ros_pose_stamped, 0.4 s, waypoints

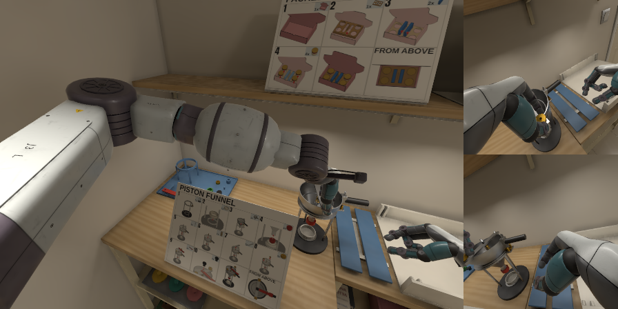R 518 -446 175, 27 71 -65, 93 -36 0, 10, tips 21 37 153, 23 80 154, 8 54 93. L 568 -247 266, -11 -22 -97, -88 47 0, 9, tips 23 -36 153, 24 -76 155, 9 -54 81. Base. Camera 139 10 695, 85 9 -52, 10 -99 0
right_pose: {position: {x: 0.5177, y: -0.4456, z: 0.1749}, orientation: {x: -0.749, y: -0.512, z: -0.345, w: 0.239}}
right_gripper: {position: 0.0099}
right_thumb: {thumb_x: 0.0210, thumb_y: 0.0367, thumb_z: 0.1532}
right_index: {index_x: 0.0232, index_y: 0.0797, index_z: 0.1545}
right_middle: {middle_x: 0.0081, middle_y: 0.0544, middle_z: 0.0928}
left_pose: {position: {x: 0.5679, y: -0.2475, z: 0.2664}, orientation: {x: 0.511, y: -0.850, z: 0.066, w: 0.106}}
left_gripper: {position: 0.0085}
left_thumb: {thumb_x: 0.0226, thumb_y: -0.0359, thumb_z: 0.1529}
left_index: {index_x: 0.0236, index_y: -0.0758, index_z: 0.1552}
left_middle: {middle_x: 0.0090, middle_y: -0.0537, middle_z: 0.0805}
base: {forward: 0.0000, left: 0.0000, turn_left: 0.000}

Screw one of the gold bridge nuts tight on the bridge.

right_pose: {position: {x: 0.5174, y: -0.4458, z: 0.1747}, orientation: {x: -0.749, y: -0.512, z: -0.345, w: 0.239}}
right_gripper: {position: 0.0101}
right_thumb: {thumb_x: 0.0210, thumb_y: 0.0364, thumb_z: 0.1532}
right_index: {index_x: 0.0230, index_y: 0.0795, index_z: 0.1544}
right_middle: {middle_x: 0.0080, middle_y: 0.0545, middle_z: 0.0930}
left_pose: {position: {x: 0.5692, y: -0.2483, z: 0.2676}, orientation: {x: 0.294, y: -0.947, z: 0.047, w: 0.123}}
left_gripper: {position: 0.0000}
left_thumb: {thumb_x: 0.0227, thumb_y: -0.0452, thumb_z: 0.1506}
left_index: {index_x: 0.0247, index_y: -0.0668, index_z: 0.1529}
left_middle: {middle_x: 0.0090, middle_y: -0.0564, middle_z: 0.0788}
base: {forward: 0.0000, left: -0.0001, turn_left: 0.000}
